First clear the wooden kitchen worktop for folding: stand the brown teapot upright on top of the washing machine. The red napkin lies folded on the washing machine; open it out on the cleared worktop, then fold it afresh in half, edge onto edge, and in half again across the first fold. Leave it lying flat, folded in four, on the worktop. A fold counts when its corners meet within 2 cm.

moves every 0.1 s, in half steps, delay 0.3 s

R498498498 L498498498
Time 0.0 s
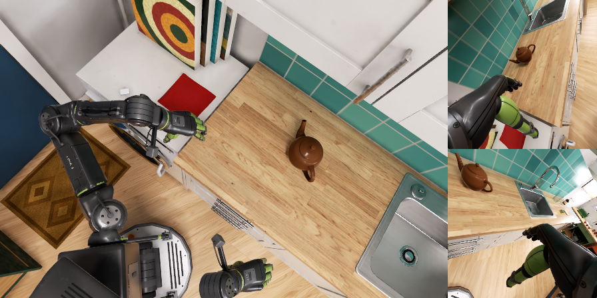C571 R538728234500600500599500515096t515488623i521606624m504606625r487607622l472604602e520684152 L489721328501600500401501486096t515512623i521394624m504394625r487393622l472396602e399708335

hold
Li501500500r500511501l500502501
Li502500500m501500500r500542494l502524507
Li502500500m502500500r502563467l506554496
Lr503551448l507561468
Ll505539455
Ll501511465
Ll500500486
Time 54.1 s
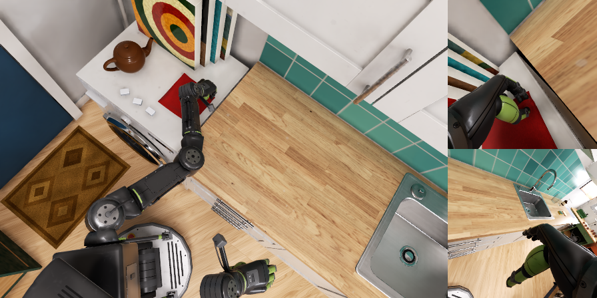C571 R538719234500600500599500515096t515488623i521606624m504606625r487607622l472604602e520675152 L511802407502600503436504423015t515468624i524438626m506438625r490460566l479461559e492743315

L496498492i500506499m500505500
L496498494t500496500i499507499m500505500
L496498494t501494500i499507499m500506500
Lm500506500
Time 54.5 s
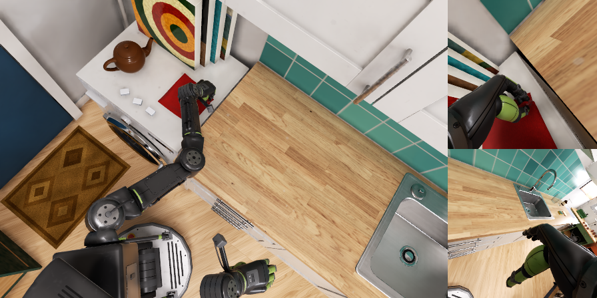C571 R538719234500600500599500515096t515488623i521606624m504606625r487607622l472604602e520675152 L510802406502600503436504423006t514465624i524445626m507444626r490460566l479461559e493743314

L498498496t501494500i500504499m500506500
Lt501493499i499503499m500503499
Lt501488497i498506498m499506497
Lt502481494i497509497m498509495r500500497l500500497
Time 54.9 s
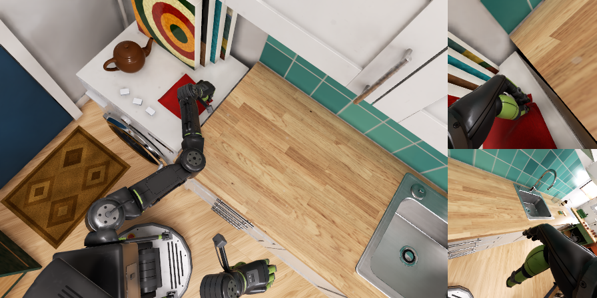C571 R538719234500600500599500515096t515488623i521606624m504606625r487607622l472604602e520675152 L509802406502600503436504423000t514464625i524450626m507449627r490460566l479461559e493743314

Lt503477491i496511495m498511494l501500497
Lr500500497
Lr500500497l501499498
Lm500511494l501499498
Lr500500497l500500498
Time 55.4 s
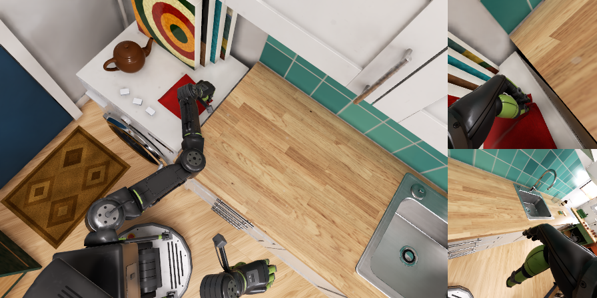C571 R538719234500600500599500515096t515488623i521606624m504606625r487607622l472604602e520675152 L509802406502600503436504423000t514463626i525450626m505450627r490460564l479461557e493743314

Lr500500497l500500498
L498494496l500500498
L498488496t503478492r500499497l500499498
L496480496l500499498e506488500
L494472494e510482498
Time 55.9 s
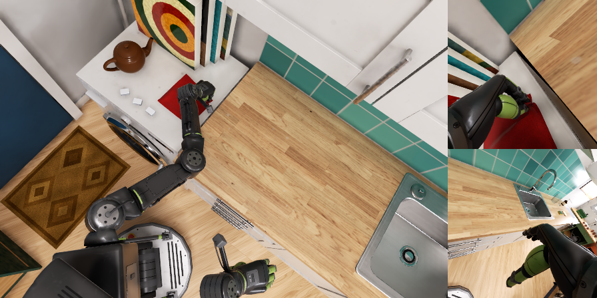C571 R538719234500600500599500515096t515488623i521606624m504606625r487607622l472604602e520675153 L509802406502600503436504423000t514462625i524450626m506450626r490460560l479460554e493743314

L494466492r499499499l500499499
L494468492
L496474494r499499499
L498484494r500498499
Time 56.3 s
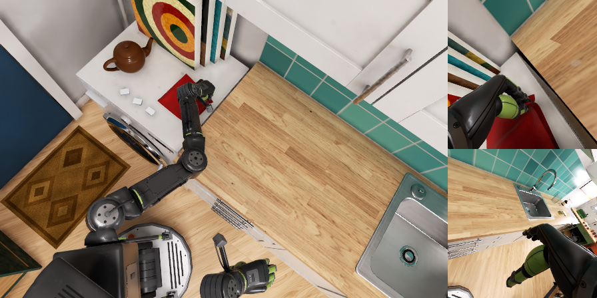C571 R538719234500600500599500515096t515488623i521606624m504606625r487607622l472604602e520675152 L509799405502600503436504423000t513462625i524450626m506450626r491459557l479459551e495741313

hold
L498494498
hold
L498496498
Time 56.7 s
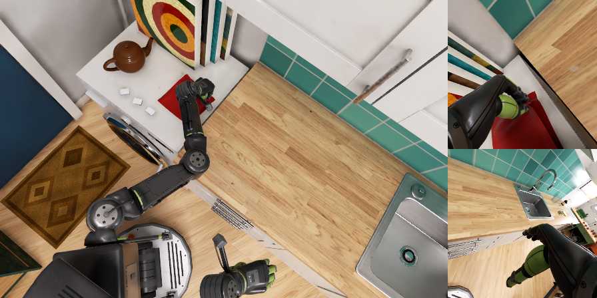C571 R538719234500600500599500515096t515488623i521606624m504606625r487607622l472604602e520675152 L508794404502600503436504423000t513462625i524450626m506450626r490458556l478458551e497739312

hold
Rr500499500
Ri501500500m501500500r500480501l501492504
Ri502500500m502500500r501448487l503463506
Ri502500500r502437457l507439486
Rr502458447l506447460
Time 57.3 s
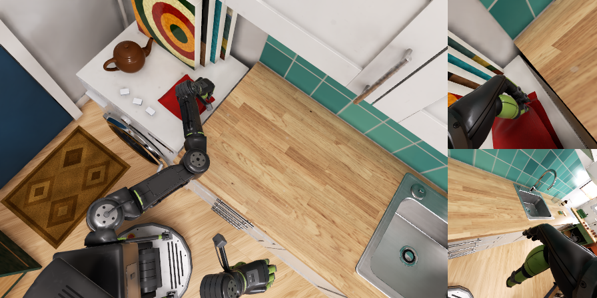C571 R538719234500600500599500515096t515488623i521606624m504606625r487606622l472604602e520675152 L508793404502600503436504423000t513462625i524450626m506450626r490457556l478458551e497739312

Rr502486461l505473456
Rr501499487l501496474
Rr500500498l500500491
Rt500505501i500493501m500494500r500501497l500501495
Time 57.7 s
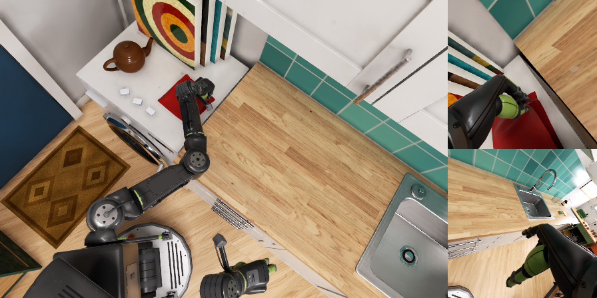C571 R538719234500600500599500515096t515488623i523605624m506606625r489540583l478543590e520675152 L508793404502600503436504423000t513462625i524450626m506450626r490457556l478458551e497739312

Rt500512501i500485501m500488500 L494486496
Rt500513501i501486501m500488500 L490474496502500498500
Rt500513500i501489500m500488500r500500499l500500499 L486456494504500496500
Rt500512500i500489500m500488500 L480442494504500496500
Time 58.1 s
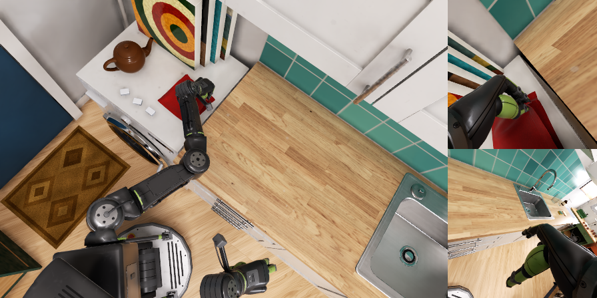C571 R538719234500600500599500515096t515489623i523604625m506605625r490540569l479539562e520675152 L508793404502600503436504423000t513462625i524450626m506450626r490457556l478458551e497739312

Rt500513500i500489500m501488500 L474428492506500496500
Rt500513500i500489500m501488500 L468416492506500494500e510462500
Rt500511500i500494500m500488500 L468412492506500494500e508458504
Rt500503500i500495500m500495500 L468414492506500494500e506460504
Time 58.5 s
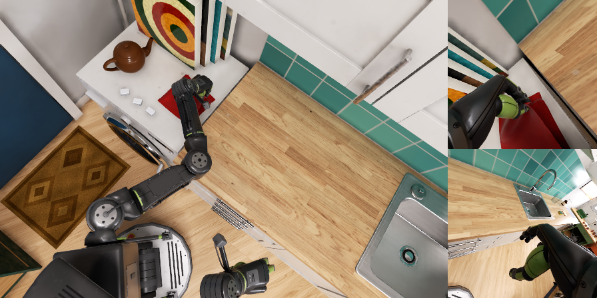C571 R538719234500600500599500515067t515506624i524586626m506589625r490540566l479539560e520675152 L505785404504600505436507423000t513462625i524450626m506450626r490457556l478458551e498736311

Rt500502500i500496500m500495500 L468412488508500494500e506466500
R498498498502502500500t500499500i500499500m500499500 L468408486510502492500e506462498
R500500498504502500500t500510499i499495499m500494499r500500499l500500499 L468406480514502488500e506460498
R502502498506500502500t500503500i500499500m500499500r499500500l501500500 L468404476516502486500e506460496
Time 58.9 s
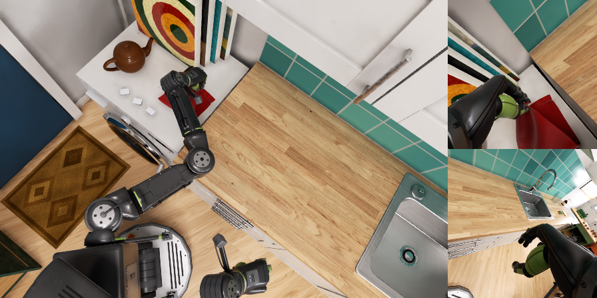C571 R538719234500600500599500515042t515519624i524576626m506575625r490540566l479539560e520675152 L499767402509599510437514424000t513462625i524450626m506450626r490457556l478458551e501727311

R502502498508500502500t501510498i500494499m500495499r500500499l501500499 L468402470518502486500e506458496
R502502498508500500500t500498500i500501500m500502500r500500501l501500500 L468400468518504484500
R502502498510500500500 L470400466518504482500
R502502500510500502500 L470402466518504482500
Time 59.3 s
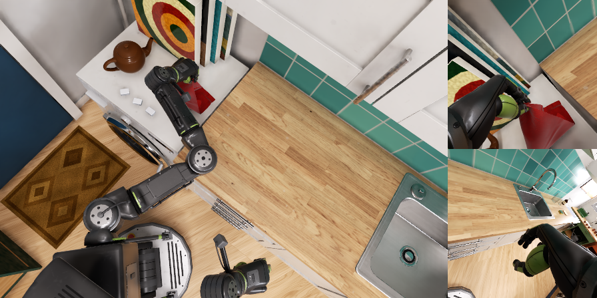C571 R538719234499600503599500514033t515524624i523571625m506571625r490540565l479539559e521676152 L492746399517596521438527426000t513462625i524450626m506450626r490457556l478458551e502719310

R504504500512500502500 L476404462518506484500
R506504500514500502500 L480404458516506486500e496448494
R506506502516500502500 L486402454514508486500e496444490
R508508500518500502500 L490402452512510486500e496442486
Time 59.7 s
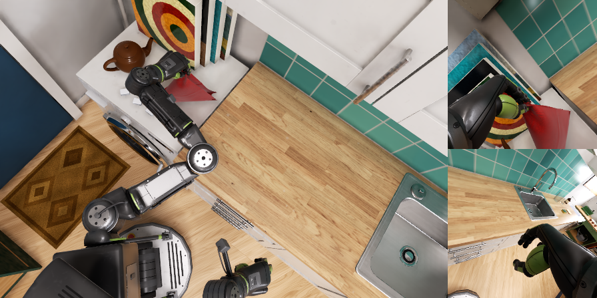C571 R539720235499600510599500514035t515522624i523572625m506573625r490540566l479539559e521678149 L486724392530589534441545433000t514462625i524450626m506450626r490457556l478458551e502709309

R506510500518500502500 L492404450512510486500e492420472
R506506502518500502500 L494404450512510486500e486394454
R506508502518500502500 L494404450512510486500e478390444
R508508502520500502500 L496406448512510488500e478416450
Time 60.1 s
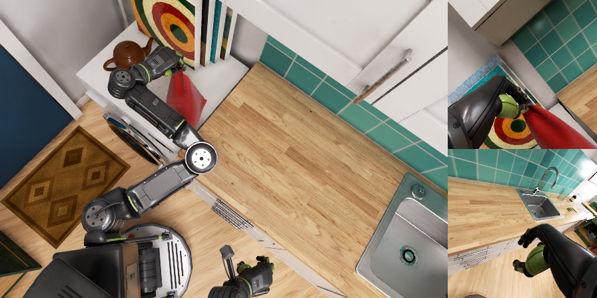C571 R541722236497598521599500514036t515522624i523572625m506573625r490540566l479539559e523682145 L483703383541581541443559443000t514462625i524450625m506450626r490457556l478458551e502697307

R508508502520500504500 L504412446510512488500e488448458
R508508502520500504500 L516420444508514490500e496464458
R510510504520500502500 L532432440506514492500e504476448
R510510504520500502500 L543440434506514494500e512486440
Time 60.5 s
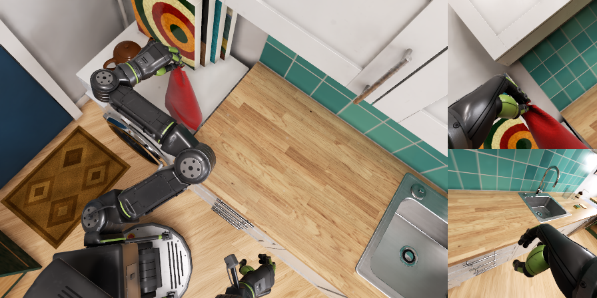C571 R543724237495594535599500514036t515522624i523572625m506573625r490540566l479539559e524688140 L483682373553572545446569453000t513462625i524450625m506450626r490457556l478458551e497675296

R508510502520500504500 L553448428504516494500e516494436
R508510500522500504500 L557452426502518494500e520508446
R508510502522500502500 L559454428502518496500e530532464
R508510504520500502500 L561456430502516496500e534546478
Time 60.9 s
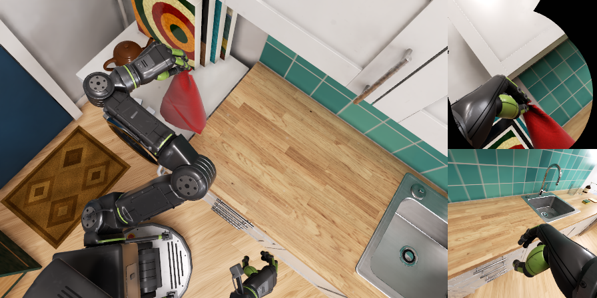C571 R545726239493587549599500515036t515522624i523572625m506573625r490540566l479539559e525694135 L490667360562566543446575462000t513462625i524450625m506450626r490457556l478458551e498669285

R508512506520500504500 L565464429502516496500e534552482
R508512506522500504500 L567470427502516496500e532556484
R508512504522500502500 L569478427500514498500e532560482
R508510504522500502500 L569486427500512498500e530564482
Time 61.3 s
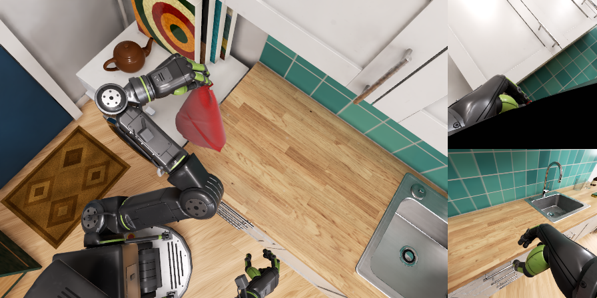C571 R547728241491578562599500515036t515522624i523572625m506573625r490540566l479539559e525702131 L504656343569563536444578471000t513462625i524450625m506450626r490457556l478458551e503675276

R508510504524500504500 L571494427500512498500e526568484
R508512506524500504500 L573498427500512498500e522570488
R508512506522500502500 L571498429500510500500e520572494
R508510506520500502500 L569498433500508500500e514564500
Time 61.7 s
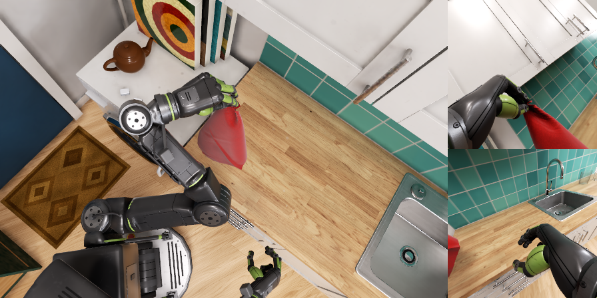C571 R550731242489567574599500515036t515522624i523572625m506573625r490540566l479539559e525710127 L520652327573562529442579477000t513462625i524450625m506450626r490457556l478458551e510687273

R506510504516500502500 L562500442498508498500e510556502
R504506504514502502500 L552500450498508498500e506546508
R500502502 L542498460500506500500e504536510
R498500502504500500500 L536498466500506500500e502526506
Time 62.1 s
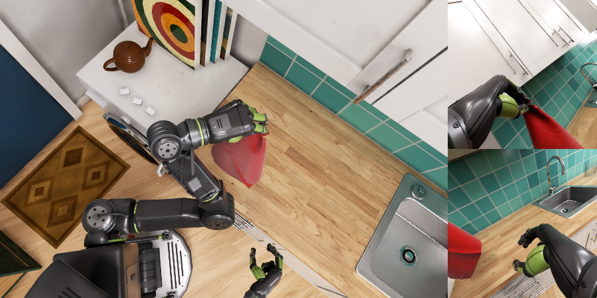C571 R552733244487553584599500515036t515522624i523572625m506573625r490540566l479539559e524719125 L536651311575562524441578482000t513462625i524450625m506450626r490457556l478458551e514702271

L528498472e500520510
L520500478500504498500e500522514
L514498486e498512516
L508498492e498508516
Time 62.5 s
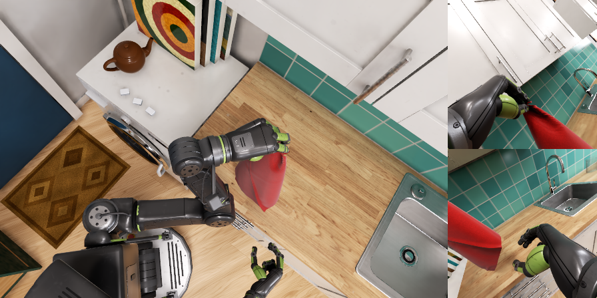C571 R553734245488547587599500514036t515522624i523572625m506573625r490540566l479539559e524723125 L547651301576562520440579485000t513462625i524450625m506450626r490457556l478458551e515709273

L502498496
hold
hold
hold
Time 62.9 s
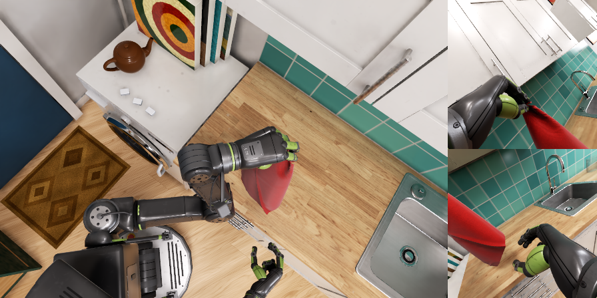C571 R553734245487547588599500514036t515522624i523572625m506573625r490540566l479539559e524724125 L551652297577562518440579486000t513462625i524450625m506450626r490457556l478458551e515713276

hold
hold
R496496500 L496498502
R494496500
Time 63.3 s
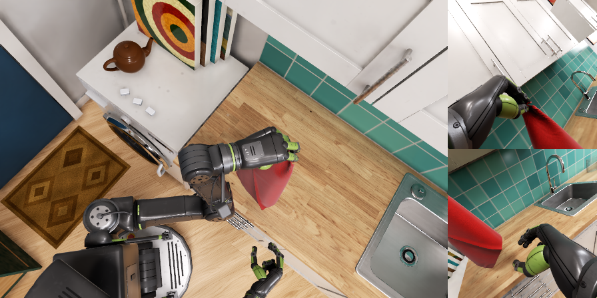C571 R553734245487547588599500514036t515522624i523572625m506573625r490540566l479539559e524724125 L551652297577561518440579486000t513462625i524450625m506450626r490457556l478458551e515713276

hold
L496498500
hold
hold
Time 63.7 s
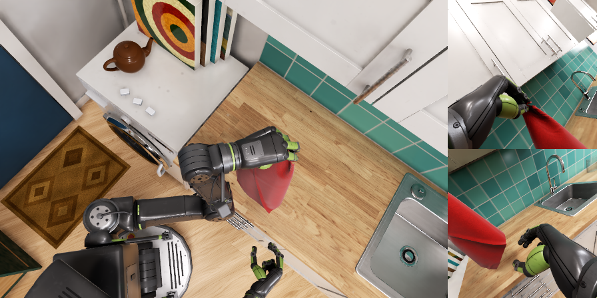C571 R553734245487547588599500514036t515522624i523572625m506573625r490540566l479539559e524724125 L551652297577561518440579486000t513462625i524450625m506450626r490457556l478458551e515713277

hold
hold
hold
hold
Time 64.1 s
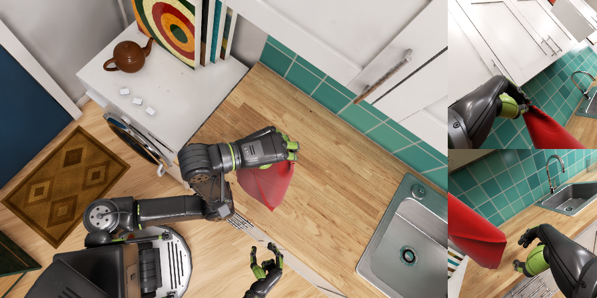C571 R553734245487547588599500514036t515522624i523572625m506573625r490540566l479539559e524724125 L551652298577561518440579486000t513462625i524450625m506450626r490457556l478458551e515713277

hold
hold
hold
hold
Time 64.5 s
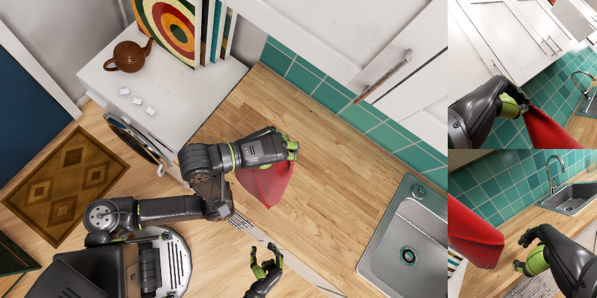C571 R553734245487547588599500514036t515522624i523572625m506573625r490540566l479539559e524724125 L551652298577561518440579486000t513462625i524450625m506450626r490457556l478458551e515713277

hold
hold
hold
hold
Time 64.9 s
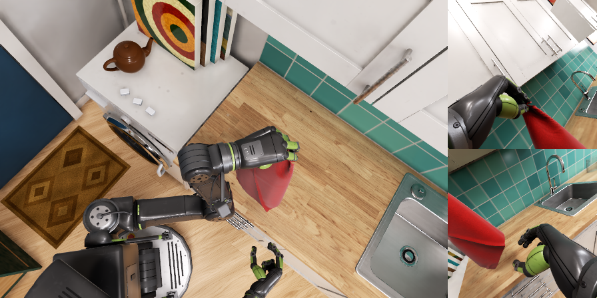C571 R553734245487547588599500514036t515522624i523572625m506573625r490540566l479539559e524724125 L551652298577561518440579486000t513462625i524450625m506450626r490457556l478458551e515713277

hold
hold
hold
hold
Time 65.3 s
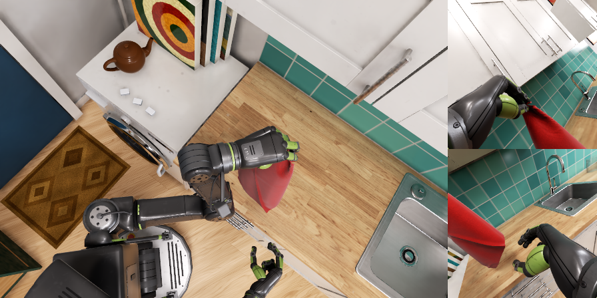C571 R553734245487547588599500514036t515522624i523572625m506573625r490540566l479539559e524724125 L551652298577561518440579486000t513462625i524450625m506450626r490457556l478458551e515713277

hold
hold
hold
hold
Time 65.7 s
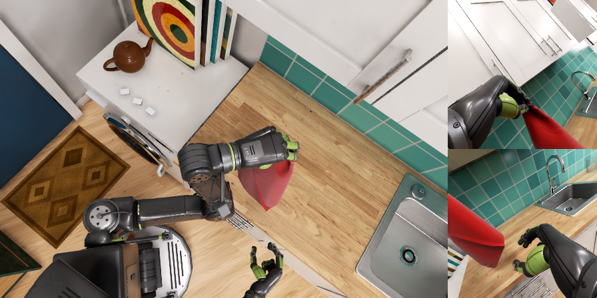C571 R553734245487547588599500514036t515522624i523572625m506573625r490540566l479539559e524724125 L551652298577561518440579486000t513462625i524450625m506450626r490457556l478458551e515713277

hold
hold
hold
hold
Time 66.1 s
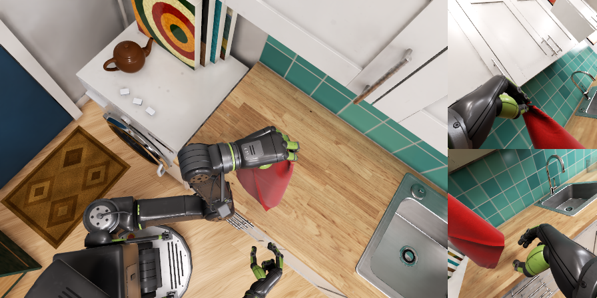C571 R553734245487547588599500514036t515522624i523572625m506573625r490540566l479539559e524724125 L551652298577561518440579486000t513462625i524450625m506450626r490457556l478458551e515713277

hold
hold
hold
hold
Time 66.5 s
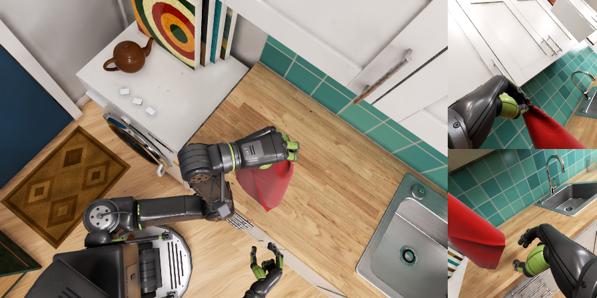C571 R553734245487547588599500514036t515522624i523572625m506573625r490540566l479539559e524724125 L551652298577561518440579486000t513462625i524450625m506450626r490457556l478458551e515713277

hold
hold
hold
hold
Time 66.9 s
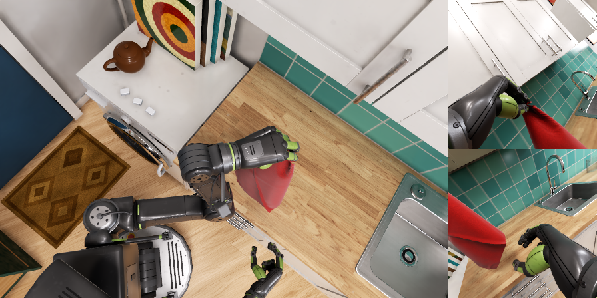C571 R553734245487547588599500514036t515522624i523572625m506573625r490540566l479539559e524724125 L551652298577561518440579486000t513462625i524450625m506450626r490457556l478458551e515713277

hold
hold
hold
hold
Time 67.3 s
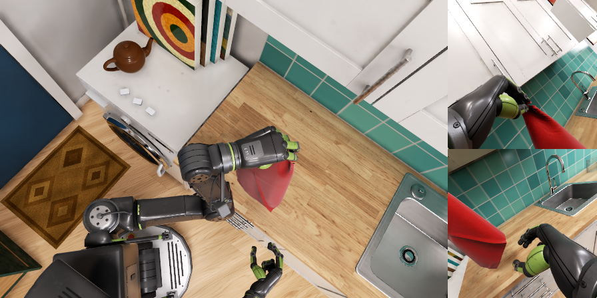C571 R553734245487547588599500514036t515522624i523572625m506573625r490540566l479539559e524724125 L551652298577561518440579486000t513462625i524450625m506450626r490457556l478458551e515713277

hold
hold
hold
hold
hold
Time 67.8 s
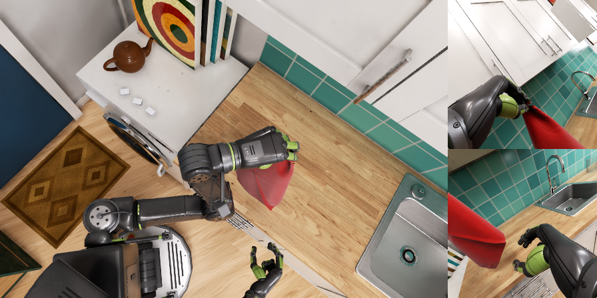C571 R553734245487547588599500514036t515522624i523572625m506573625r490540566l479539559e524724125 L551652298577561518440579486000t513462625i524450625m506450626r490457556l478458551e515713277

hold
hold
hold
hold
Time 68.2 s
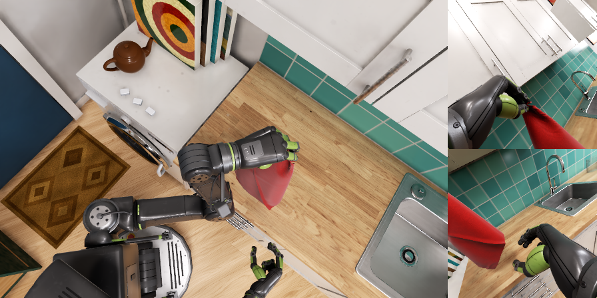C571 R553734245487547588599500514036t515522624i523572625m506573625r490540566l479539559e524724125 L551652298577561518440579486000t513462625i524450625m506450626r490457556l478458551e515713277

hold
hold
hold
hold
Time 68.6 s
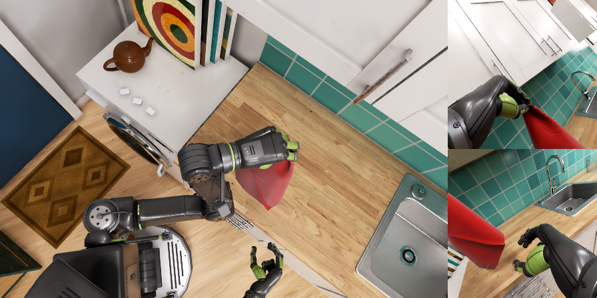C571 R553734245487547588599500514036t515522624i523572625m506573625r490540566l479539559e524724125 L551652298577561518440579486000t513462625i524450625m506450626r490457556l478458551e515713277

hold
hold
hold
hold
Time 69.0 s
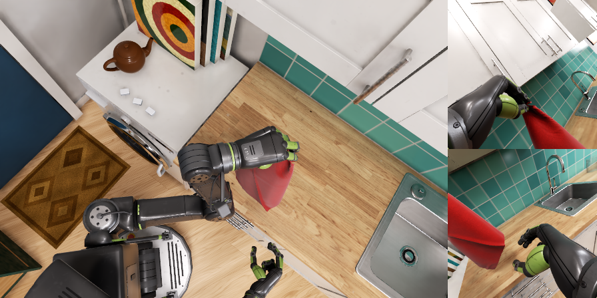C571 R553734245487547588599500514036t515522624i523572625m506573625r490540566l479539559e524724125 L551652298577561518440579486000t513462625i524450625m506450626r490457556l478458551e515713277

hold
L496498500500504500500
L496498500500510500500e498502514
L496498498500516500500e496502526
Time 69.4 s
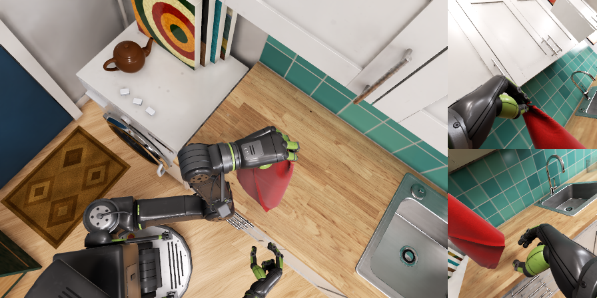C571 R553734245487547588599500514036t515522624i523572625m506573625r490540566l479539559e524724125 L551652298577561518440579486000t513462625i524450625m506450626r490457556l478458551e515713277

L494498498500522500500e494502534
L492496498498530500500e492498538
L494498498498534500500e492498534
L494498498500536500500e492496530
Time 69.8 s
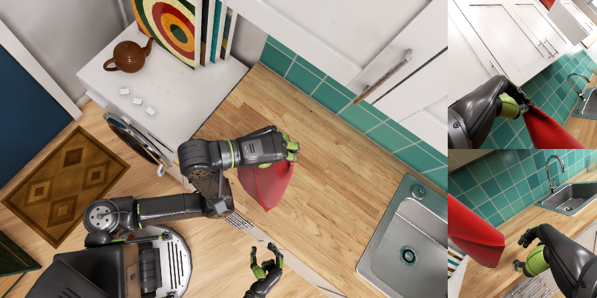C571 R553734245487547588599500514036t515522624i523572625m506573625r490540566l479539559e524724125 L551652297578561513439579490000t513462625i524450625m506450626r490457556l478458551e514713280

L494496496500536498500e490498534
R498498498 L496498496498534498500e490502532
L496498496498534500500e490502530
L494496496500536500500e490500528
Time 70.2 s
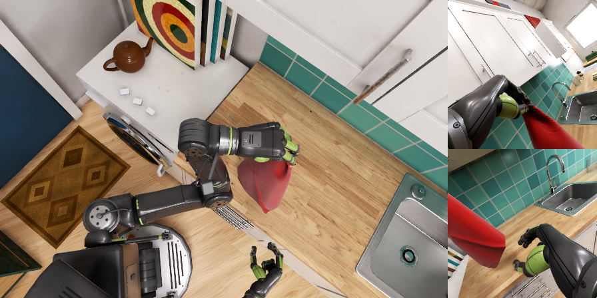C571 R553734245488547588599500514036t515522624i523572625m506573625r490540566l479539559e524724125 L551652296578562494438579505000t513462625i524450625m506450626r490457556l478458551e513712287

L494498496500536500500e488498530
L496498496498534500500e488502528
L498496496498534500500e488498526
L498496494500536498500e488494526
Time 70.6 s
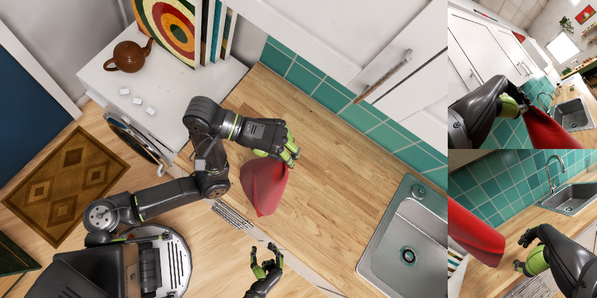C571 R553734245488547588599500514036t515522624i523572625m506573625r490540566l479539559e524723124 L550651294574562473442579521000t513462625i524450625m506450626r490457556l478458551e510711294

L496498494500536498500e488496524
L498500494498534500500e488496522
L498498492498534500500e488490522
L498498492500534500500e488484520
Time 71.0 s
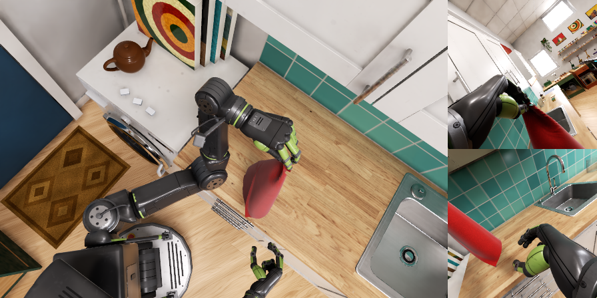C571 R553734245488547588599499514036t515522624i523572625m506573625r490540566l479539559e524724124 L549651293564562454450579536000t513462625i524450625m506450626r490457556l478458551e508710300

L496496494500534498500e490480514
L498498494500530500500e490480512
L498498494500526500500e488484514
L498498494498518500500
